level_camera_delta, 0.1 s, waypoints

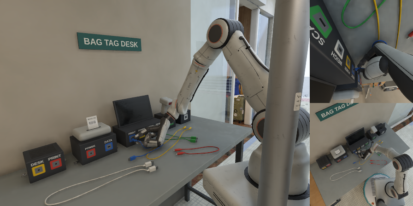R -111 372 844, -99 13 -3, 14 93 -34, 0, tips 19 56 176, 27 78 179, 9 65 88, -15 62 78, -32 60 71. Base. Camera 1268, -1 20 98, 100 5 0

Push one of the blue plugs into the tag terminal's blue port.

R499499501500500501500t506529488i503469486m500500500r500500500l501500500 B500500500
